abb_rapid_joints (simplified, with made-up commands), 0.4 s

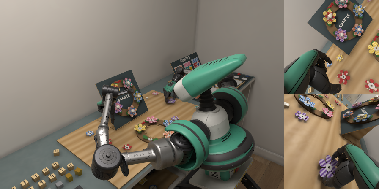R joints 112 68 -102 73 131 -77 -79, 553 -382 31, 0 0 -100, 22 98 0, 36, tips 15 11 125, 15 81 126, 7 44 71, -10 41 63, -22 40 57. L joints 118 69 -78 117 90 -76 25, 513 206 192, 0 0 -100, -91 42 0, 43, tips 15 -7 125, 15 -87 126, 6 -43 74, -10 -40 66, -22 -40 59. Torso joints 148. Base. Camera -290 842 829, 60 -66 -45, -75 -67 -2
T_ROB_R: MoveAbsJ [112.4,68.5,-102.1,73.1,130.6,-76.8,-78.6], v10, fine, tool0;
T_ROB_R: g_MoveTo 36.3;
T_ROB_R: Set_thumb [14.9,10.9,124.6];
T_ROB_R: Set_index [14.6,80.5,125.7];
T_ROB_R: Set_middle [6.5,43.9,70.8];
T_ROB_R: Set_ring [-9.9,40.8,62.9];
T_ROB_R: Set_little [-21.6,39.9,57.0];
T_ROB_L: MoveAbsJ [118.4,69.1,-78.4,116.8,90.2,-75.6,25.1], v10, fine, tool0;
T_ROB_L: g_MoveTo 43.5;
T_ROB_L: Set_thumb [14.8,-6.6,124.7];
T_ROB_L: Set_index [14.7,-87.1,125.8];
T_ROB_L: Set_middle [6.3,-43.1,74.5];
T_ROB_L: Set_ring [-9.6,-40.0,65.6];
T_ROB_L: Set_little [-21.6,-39.6,59.1];
Set_torso [148.2];
Set_base [0.0,0.0,0.0];

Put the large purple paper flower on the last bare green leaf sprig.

T_ROB_R: MoveAbsJ [119.9,70.9,-103.4,81.1,128.5,-76.7,-68.7], v150, fine, tool0;
T_ROB_R: g_MoveTo 32.3;
T_ROB_R: Set_thumb [15.1,13.0,124.6];
T_ROB_R: Set_index [14.7,78.4,125.6];
T_ROB_R: Set_middle [6.5,43.9,70.6];
T_ROB_R: Set_ring [-10.1,41.1,62.5];
T_ROB_R: Set_little [-21.4,40.1,56.7];
T_ROB_L: MoveAbsJ [118.6,69.1,-78.3,116.7,90.4,-75.8,25.1], v10, fine, tool0;
T_ROB_L: g_MoveTo 43.3;
T_ROB_L: Set_thumb [14.8,-7.0,124.7];
T_ROB_L: Set_index [14.7,-87.3,125.8];
T_ROB_L: Set_middle [6.3,-43.2,73.7];
T_ROB_L: Set_ring [-9.7,-39.9,65.6];
T_ROB_L: Set_little [-21.4,-39.6,59.2];
Set_torso [146.9];
